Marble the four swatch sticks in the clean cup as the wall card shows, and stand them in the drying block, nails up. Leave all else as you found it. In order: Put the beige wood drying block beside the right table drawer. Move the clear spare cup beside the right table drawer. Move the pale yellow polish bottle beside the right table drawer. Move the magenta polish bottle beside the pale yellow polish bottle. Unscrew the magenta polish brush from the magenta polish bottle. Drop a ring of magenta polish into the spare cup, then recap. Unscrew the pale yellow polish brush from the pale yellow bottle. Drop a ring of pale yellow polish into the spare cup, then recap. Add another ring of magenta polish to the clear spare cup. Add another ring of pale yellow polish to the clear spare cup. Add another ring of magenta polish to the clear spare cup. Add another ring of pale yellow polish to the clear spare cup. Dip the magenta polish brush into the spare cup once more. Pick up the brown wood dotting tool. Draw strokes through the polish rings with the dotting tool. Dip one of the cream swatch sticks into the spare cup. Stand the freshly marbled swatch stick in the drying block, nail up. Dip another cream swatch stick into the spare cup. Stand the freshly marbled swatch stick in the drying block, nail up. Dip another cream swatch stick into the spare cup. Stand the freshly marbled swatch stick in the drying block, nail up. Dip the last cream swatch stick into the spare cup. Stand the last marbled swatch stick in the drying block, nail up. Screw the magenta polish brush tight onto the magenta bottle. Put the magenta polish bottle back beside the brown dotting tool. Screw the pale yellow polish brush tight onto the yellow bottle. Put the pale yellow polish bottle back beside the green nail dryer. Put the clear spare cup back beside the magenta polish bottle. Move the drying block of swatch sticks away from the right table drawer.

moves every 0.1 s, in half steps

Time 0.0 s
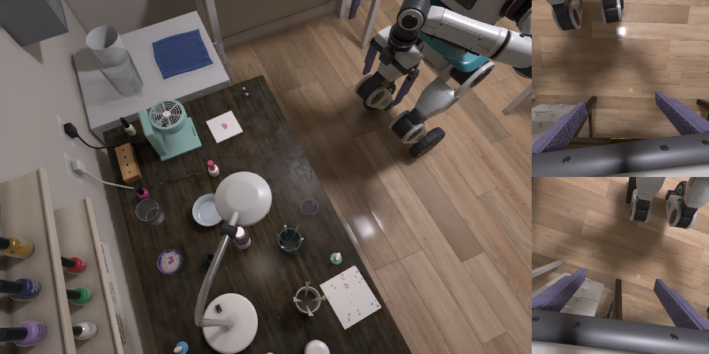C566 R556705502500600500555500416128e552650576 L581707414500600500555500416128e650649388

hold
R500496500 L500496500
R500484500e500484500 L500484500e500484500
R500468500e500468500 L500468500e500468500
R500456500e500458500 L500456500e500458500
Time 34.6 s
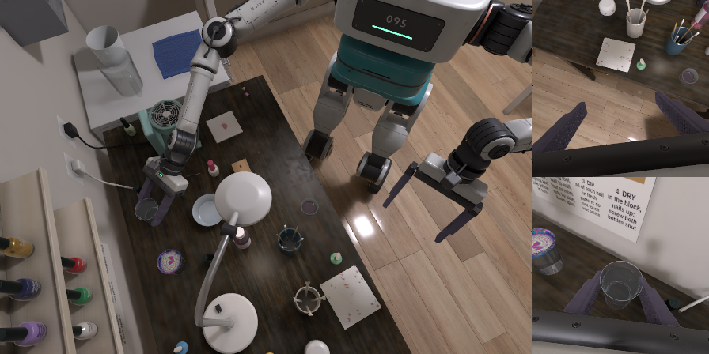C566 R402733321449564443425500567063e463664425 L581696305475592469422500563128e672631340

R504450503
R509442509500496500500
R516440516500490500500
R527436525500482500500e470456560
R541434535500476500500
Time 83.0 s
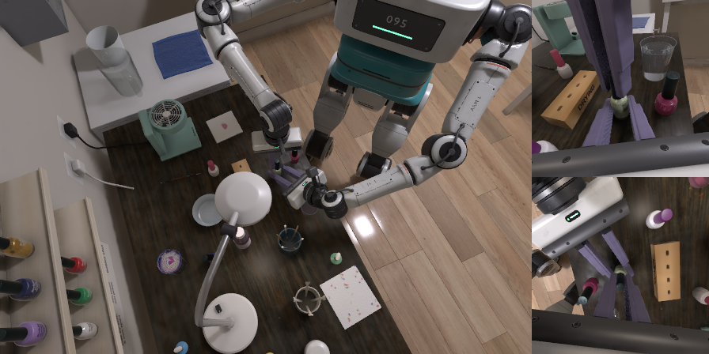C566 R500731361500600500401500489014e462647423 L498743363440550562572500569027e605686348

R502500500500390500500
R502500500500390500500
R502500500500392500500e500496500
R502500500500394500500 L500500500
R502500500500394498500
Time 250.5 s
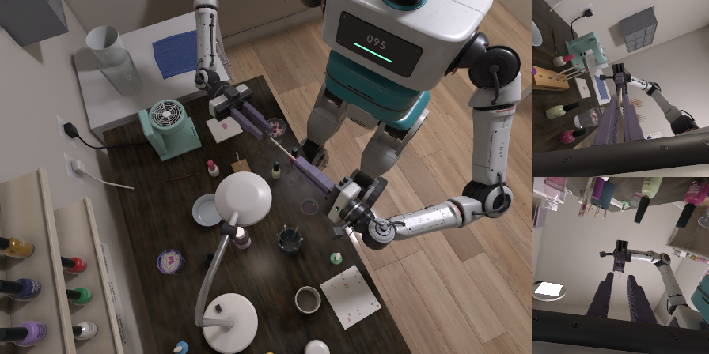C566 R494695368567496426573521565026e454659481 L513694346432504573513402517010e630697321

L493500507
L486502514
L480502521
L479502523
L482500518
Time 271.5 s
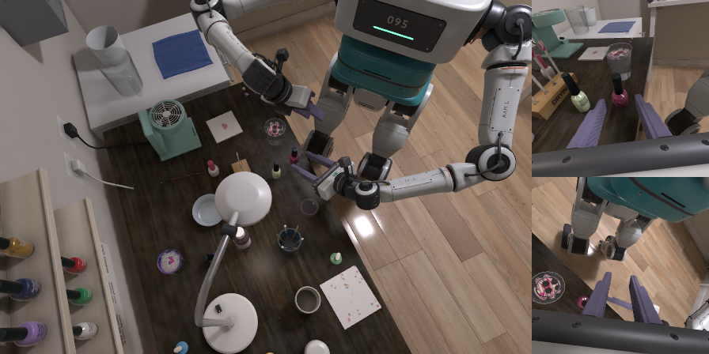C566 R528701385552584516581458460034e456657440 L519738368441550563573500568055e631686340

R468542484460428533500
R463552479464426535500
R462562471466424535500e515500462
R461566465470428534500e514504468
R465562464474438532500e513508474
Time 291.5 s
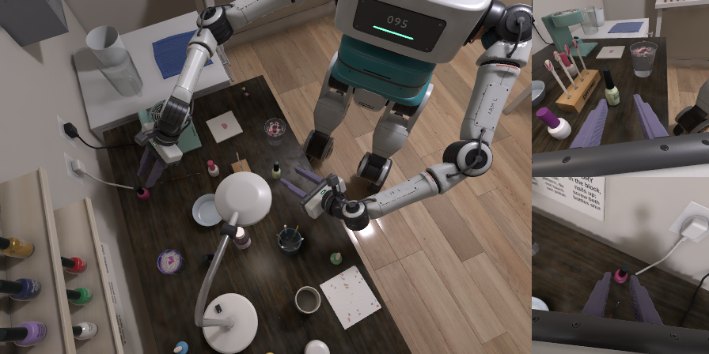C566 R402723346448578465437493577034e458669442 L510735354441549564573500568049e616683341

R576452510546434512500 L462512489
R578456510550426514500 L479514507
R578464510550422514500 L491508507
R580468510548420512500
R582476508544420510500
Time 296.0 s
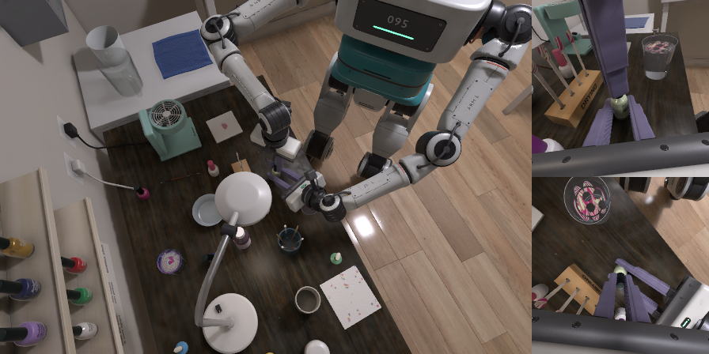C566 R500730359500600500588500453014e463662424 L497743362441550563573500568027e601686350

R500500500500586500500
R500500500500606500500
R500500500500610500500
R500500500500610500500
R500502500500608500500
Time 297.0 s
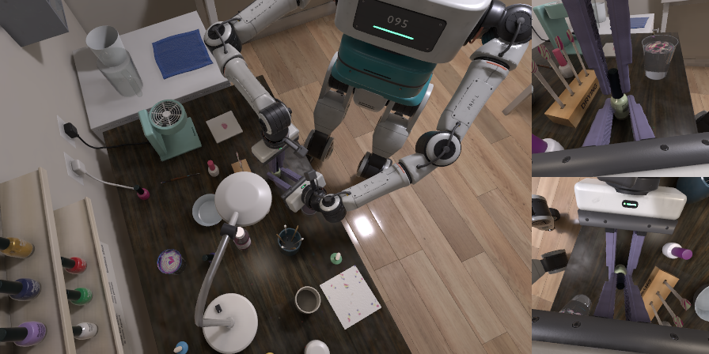C566 R500730359500600501418500443014e465668424 L497743361441550563573499568027e601685350

R500502498498608500500
R500502500498608500500
R500502500500610500500
R500500498500610500500e502506500
R500500498500610500500
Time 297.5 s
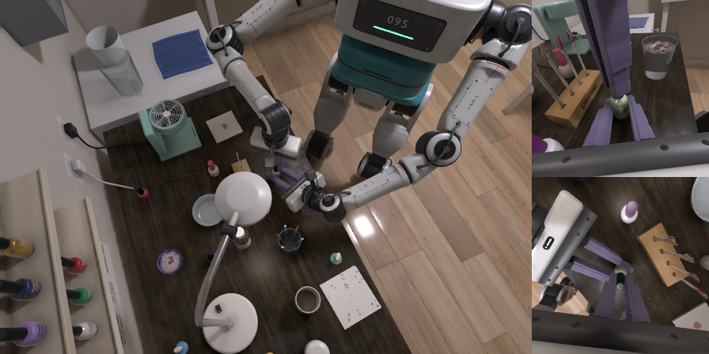C566 R500730359500600501409500541014e465671425 L497743361441550563573500568027e601685349

R498500498500610500500
R498502498498608500500
R498500500498608500500
R498500500500610502500
R500502498500610502500
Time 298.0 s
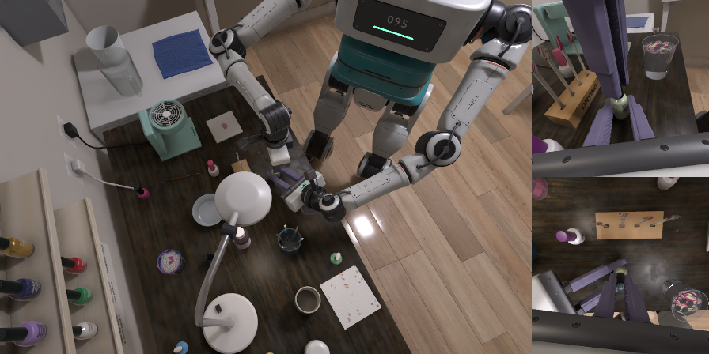C566 R500730359500600501488499599014e467675425 L497743361441550563573500568027e601685349

R500502498500610500500
R498500500500610500500
R498500500500602500511
R498502500500564502500
hold
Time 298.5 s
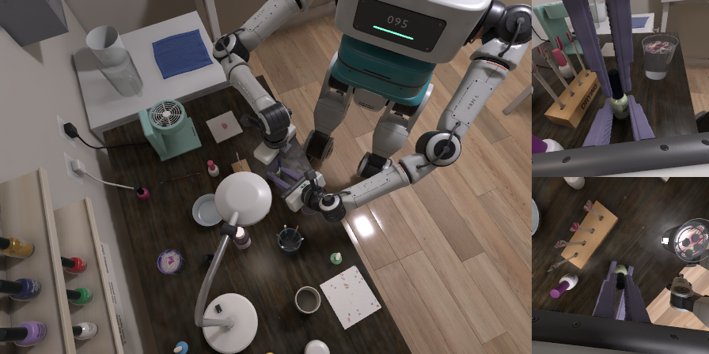C566 R500730359500600500562500578015e469679425 L497743362441550563573500568027e601685350

hold
R500500500
hold
R502500500500492500500
R502500500500458500500
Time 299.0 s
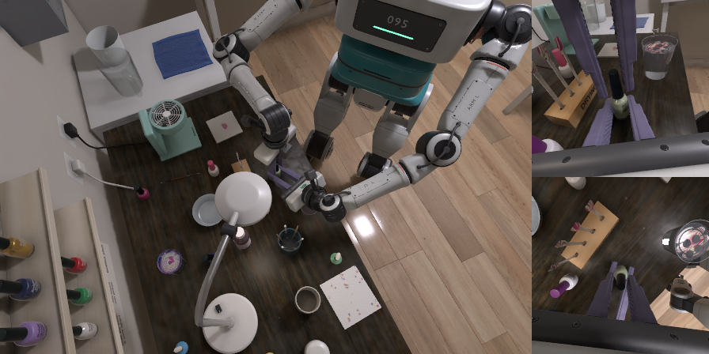C566 R500730359500600501557500582025e469679425 L497743362441550563573500568027e601686349

R500500500500420498500
R500500500500402498500
R500500500498398500500
R500500500498398500500
R500500500500398500500
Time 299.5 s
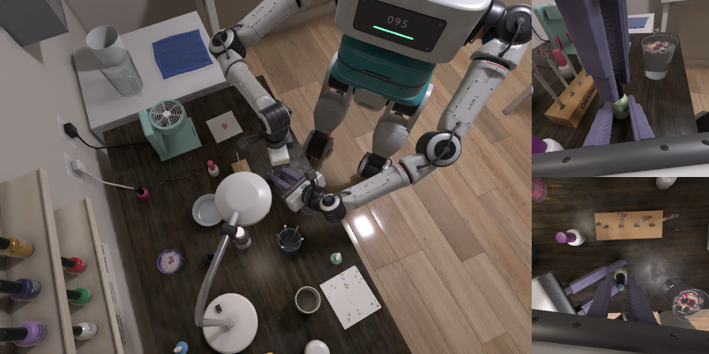C566 R500730359500600500470500595025e467675425 L497743362441550563573500568027e601686349

R500500500500398500500
R500500500500398500500
R500500500500398500500
R500498500500398500500
R500500500500398500500
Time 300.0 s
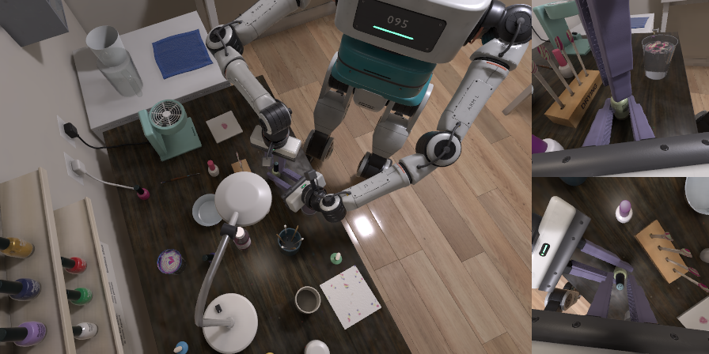C566 R500730359500600500405500530025e465671425 L497743361441550563573500568027e601686349

R500500500500398500500
R500500500500398500500
R500500500500398498500
R500500500500398498500
R500500500500398500500
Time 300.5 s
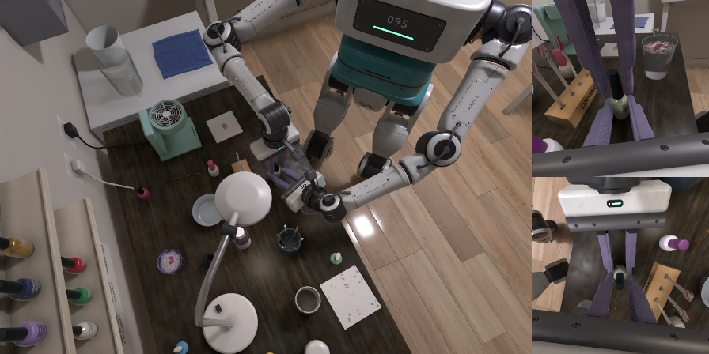C566 R500730359500600500421500439025e464668425 L497743361441550563573500568027e601686349

R500500500500398500500
R500500500500398500500
R500500500500398500500
R500500500500398500500
R500500500500400500500
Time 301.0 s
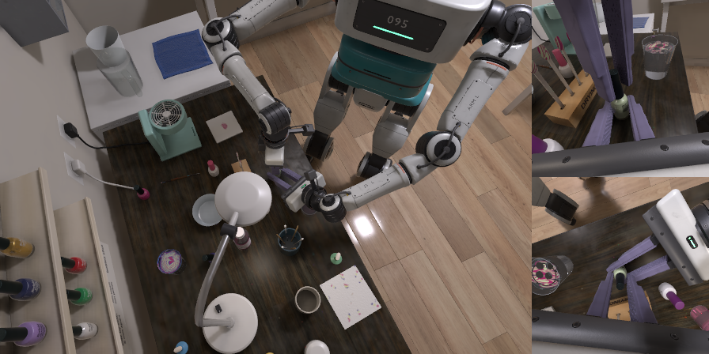C566 R500730359500600500495500400025e464665425 L497743361441550563573500568027e601686349

R500500500500400500500
R500500500500398500500
R500500500500398500500
R500500500500398500500
R500500500500404500500
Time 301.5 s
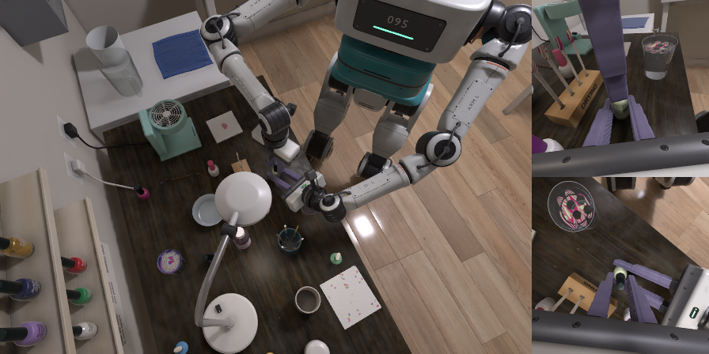C566 R500730359500600500583500445025e463663424 L497743361441550563573500568027e601686349

R500500500500440500500
R500500500
hold
R500500500500500500500
hold
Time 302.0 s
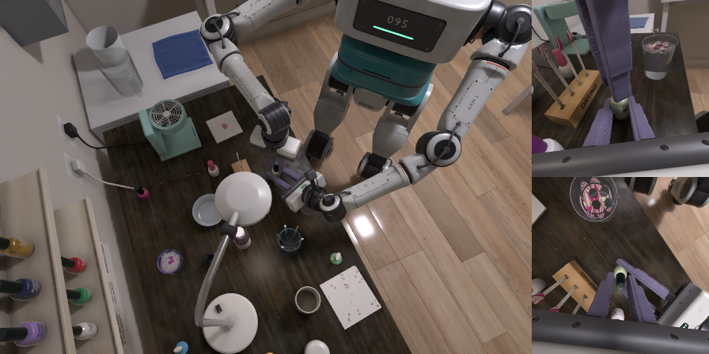C566 R500730358500600500592500460025e463662424 L497743361441550563573500568027e601686349

hold
R500500500500500500484
hold
hold
hold
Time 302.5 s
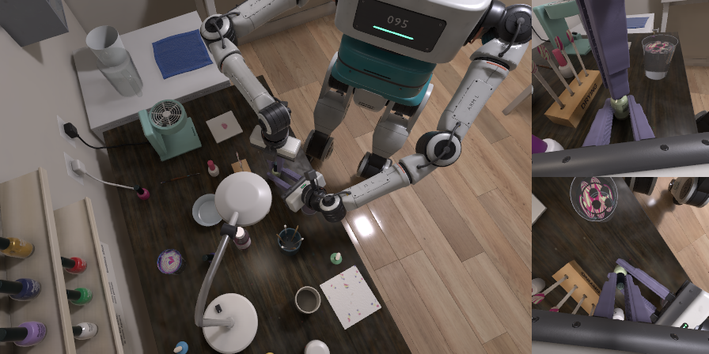C566 R500730358500600500592500461015e463662424 L497743362441550563573500568027e601686349

hold
hold
R500500500500524500494
R500500500500566500500
R500500500500594500500
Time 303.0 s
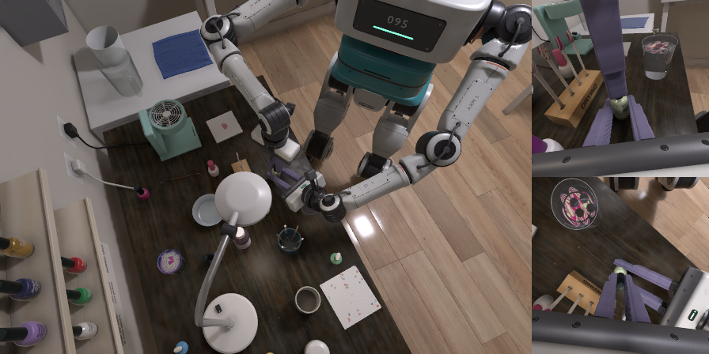C566 R500730359500600500575500433014e463663424 L497743362441550563573500568027e601686349

R500500500500602500500
R500500500500604500500
R500500500500606500504
R500500500500606500500
R500500500500604500500
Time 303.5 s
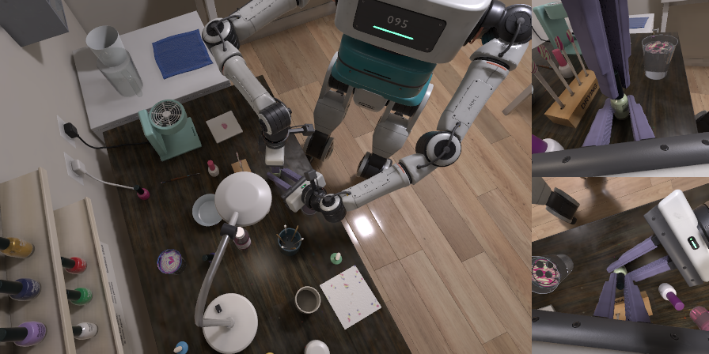C566 R500730359500600500486500401014e464665424 L497743361441550563573500568027e601686349

R500500500500604500500
R500500498500604500500
R500500498500604500500
R500500500500606500500
R500500500500606500500
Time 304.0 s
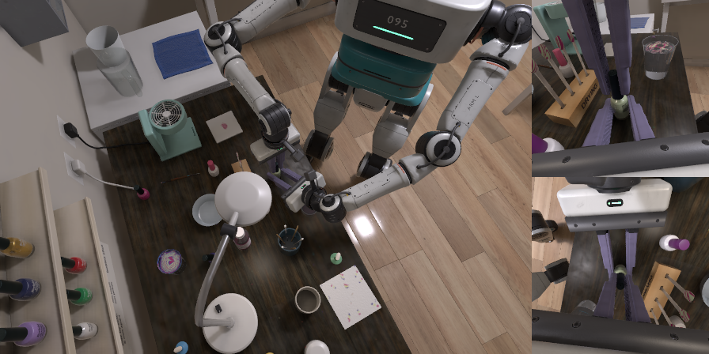C566 R500731359500600501410500456014e465668425 L497743361441550563573499568027e601686350

R500500500498604500500
R500500498498604500500
R500500498500606500500
R498500498500584500500
R498500498500544500500
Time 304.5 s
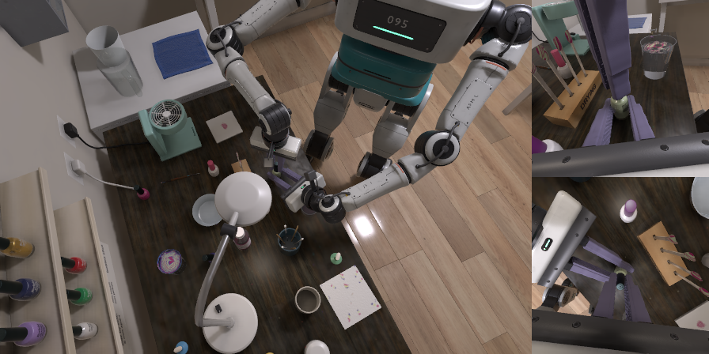C566 R500731359501600500407501537015e465671425 L497743362442550564574500567027e600685350

R496500499500514502490
hold
hold
hold
hold
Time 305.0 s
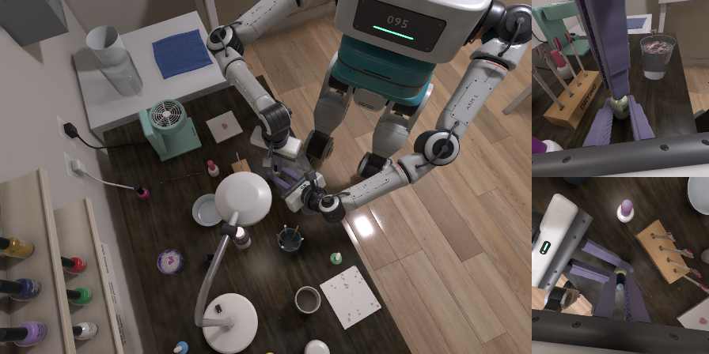C566 R500730359500600501407500538014e466671425 L497743362442550565574500567027e600685350

hold
hold
R498500498498504500520
hold
hold
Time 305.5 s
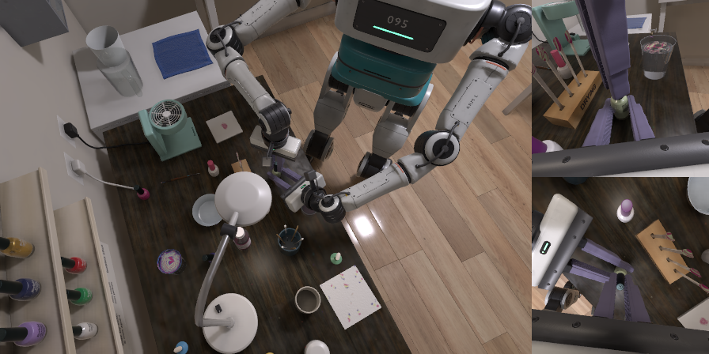C566 R500730359501600500408500538015e465671425 L497743362442550564574500567027e600685350

hold
hold
hold
R500492502 L500500498500500500523
R500478502
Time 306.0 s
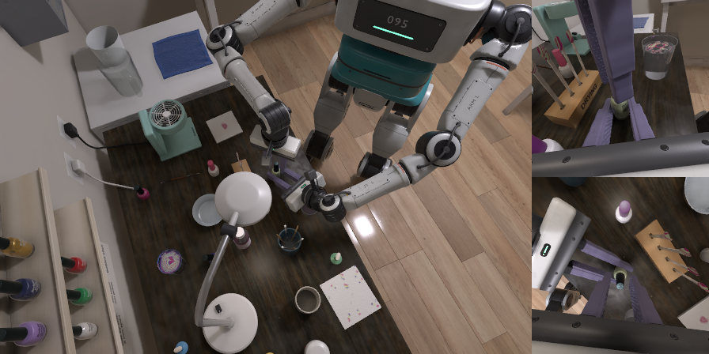C566 R500729359500600500408500540034e465671425 L497743361441550563573500568028e601686349

R500454500
R498430500496496501500
R499430508482478504500
R497452521463448507500
R499482520455438508500
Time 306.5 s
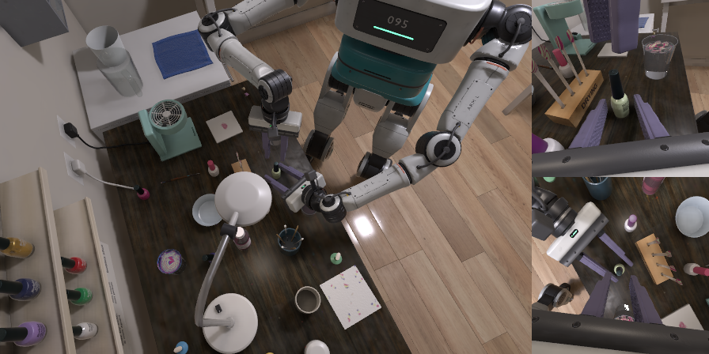C566 R499715360499599485402502521034e460666432 L497743361441550563573500568050e601686350

R500508512463448507500
R502522500476466505500 L503498496
R501526494490486501500 L509492489
R501522494 L518484482
L527478472
